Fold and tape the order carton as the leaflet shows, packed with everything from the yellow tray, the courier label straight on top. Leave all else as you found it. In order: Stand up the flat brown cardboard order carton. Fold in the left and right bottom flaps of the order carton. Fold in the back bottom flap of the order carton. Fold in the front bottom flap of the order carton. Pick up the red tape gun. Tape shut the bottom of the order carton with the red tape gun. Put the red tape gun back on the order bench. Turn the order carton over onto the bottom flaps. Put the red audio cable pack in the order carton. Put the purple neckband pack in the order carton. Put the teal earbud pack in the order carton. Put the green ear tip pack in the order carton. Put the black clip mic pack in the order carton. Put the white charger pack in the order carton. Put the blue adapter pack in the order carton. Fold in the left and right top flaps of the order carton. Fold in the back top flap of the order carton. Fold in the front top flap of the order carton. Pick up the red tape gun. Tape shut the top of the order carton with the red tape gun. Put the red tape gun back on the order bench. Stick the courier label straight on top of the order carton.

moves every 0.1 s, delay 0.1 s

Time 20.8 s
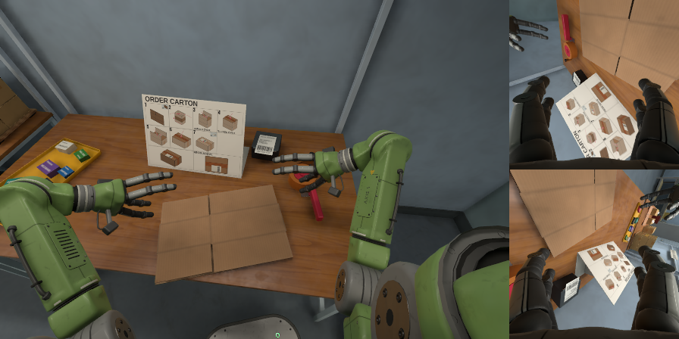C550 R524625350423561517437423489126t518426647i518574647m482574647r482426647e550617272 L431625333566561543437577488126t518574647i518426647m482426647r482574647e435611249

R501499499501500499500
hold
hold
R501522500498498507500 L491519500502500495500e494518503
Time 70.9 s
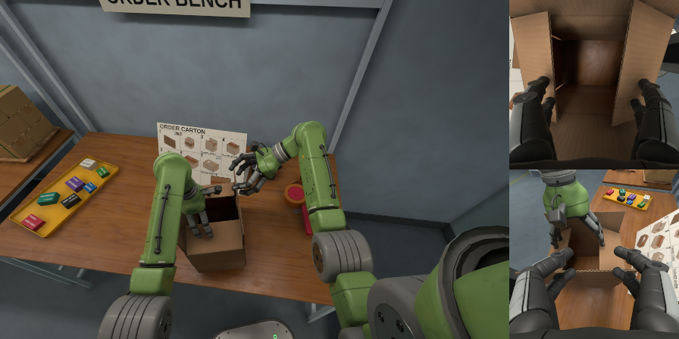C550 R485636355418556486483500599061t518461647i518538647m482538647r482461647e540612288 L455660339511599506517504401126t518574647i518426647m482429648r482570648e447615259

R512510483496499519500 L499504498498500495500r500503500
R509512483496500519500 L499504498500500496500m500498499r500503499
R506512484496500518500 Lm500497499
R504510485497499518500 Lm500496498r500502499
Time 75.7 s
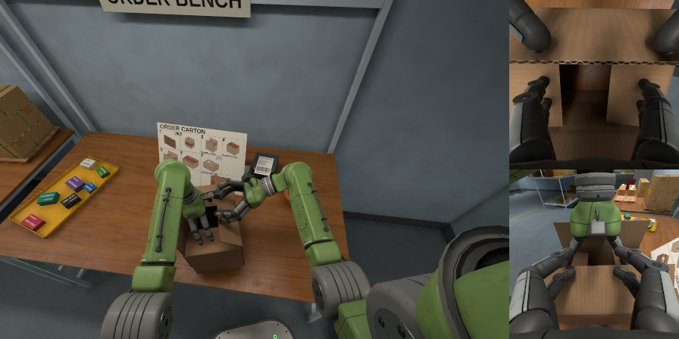C550 R471650341409537483482500598055t518464646i518536646m482536646r482463646e540622275 L455669339516599503517500401126t518574647i518426647m482423645r482578645e446618261

R504522500t500495502i500508502m500508502r500494502 Lm500506503r500490504
R500517499t500485504m500524506r500477506 Lm500507503r500490504
R496515498i500524506m500534508r500467508 L501496498r500489504
R494513497m500526503r500474504 L500483498m500507503
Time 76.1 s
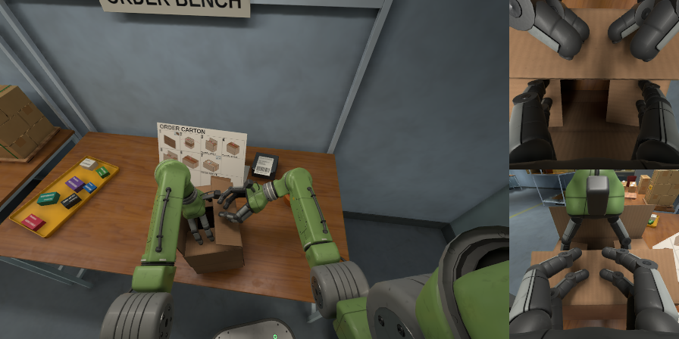C550 R472657341409537484482499598039t518470646i518526646m482522644r482478644e540624276 L455669339516599503517500401126t518574647i518426647m482424646r482577645e446618261

R495512497t500498500m500518500r500480501 L497470499500499499500m500506502r500491503
R496514496r500483501 L494458499501499497500r500498501
R497517494 L492451498502500493500t501501499m500498499r500505499e494482502
R498513496m500501500r500491500 L487453496502500489500m500496498r500506498e490487503
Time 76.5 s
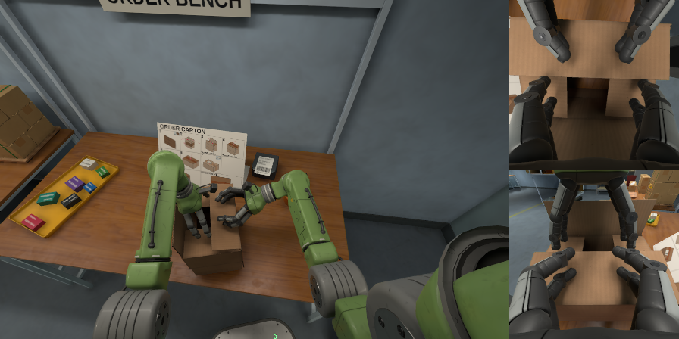C550 R471661341409537483482500598054t518465647i518535647m482546647r482459647e540625276 L454658338517598503518500402126t518573647i518427647m482431648r482568649e445612261

R500510497m500491500r500497500 L487463497502500489500e490490504
R500506498m500488500r500500499 L493481498501501494500m500497499r500502499
Rm500487500r500503500
Rm500489499r500505500 Lm500499500
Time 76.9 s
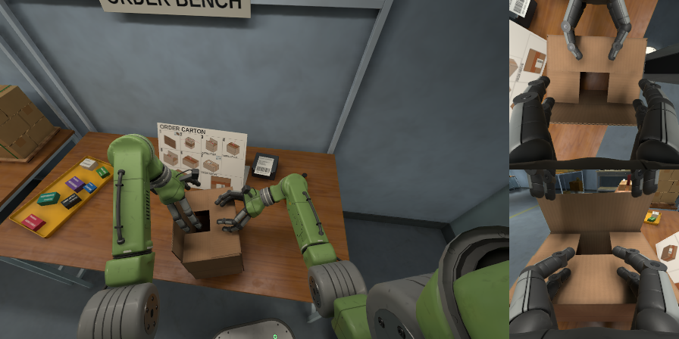C550 R470664341408537483482500598054t518464647i518535647m482543647r482453647e540626277 L450643337530595506518500402126t518574646i518426647m482427647r482573647e442608262

Rm500489499r500508501
Rr500510500
Rm500494500r500512500
Rm500496500r500513500 L499501500
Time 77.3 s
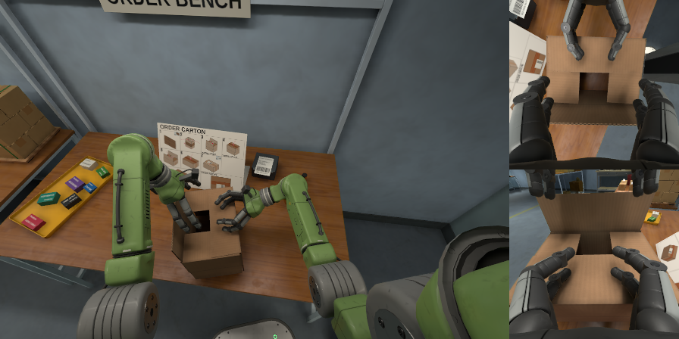C550 R470664341408537483482500598054t518464647i518535647m482534646r482454647e539626277 L450643337530595505517500401126t518574646i518426647m482426647r482573647e442608262

Rr500515500
Rm500497500r500516499
Rm500498500r500517499
Rr500515498
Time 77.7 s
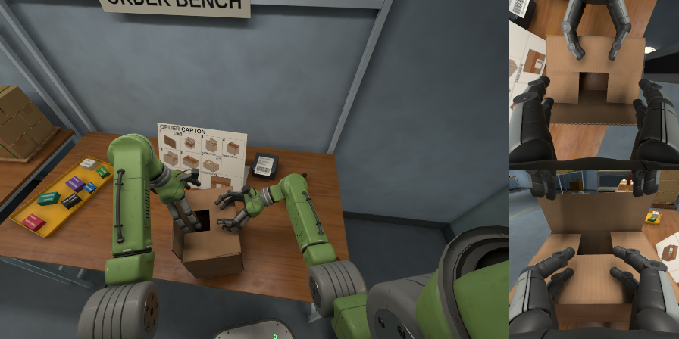C550 R470664341409537483482500598054t518464647i518535647m482533646r482459647e540626277 L450644338530595505517500401126t518574646i518426647m482426647r482573647e442608263

Rm500499500r500514498 L499499500501500498500
Rr500513498 L493497500502499492500e493503500
L485495500503499486500e488503500
R500505499m500500501r500509499 L481493501503500482500e485500502
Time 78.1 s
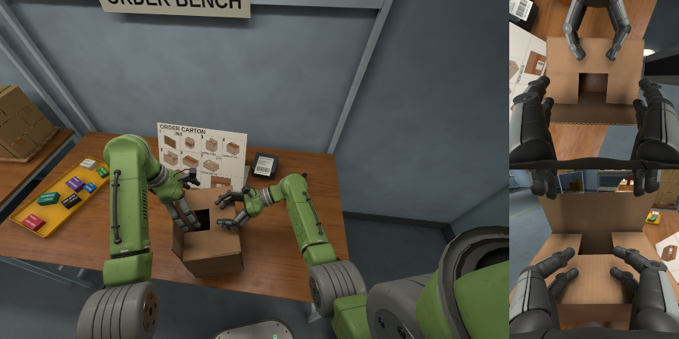C550 R470664341408537483482500598054t518464647i518535647m482533646r482466646e539626277 L449643338535594507518500402126t518574646i518426647m482426647r482573647e441609262

R500505499m500501500 L481493501503500481500e484499503
Rr500505500 L481494500504499482500
Rr500504500 L482496498504499482500
Rr500503500 L484497497504500482500
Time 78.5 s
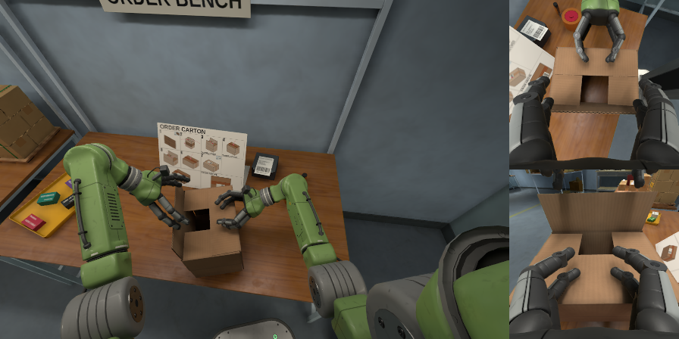C550 R470664341408537484482500598054t518464647i518535647m482534647r482469646e540626277 L441640338558580511519500402126t518574646i518426647m482426647r482573647e434609263

Rr500502500 L485499497503500482500
Rm500501500r500501500 L486502496503500482500
Rr500500501 L488504495504500482500
Rr500499501 L490506494504500482500
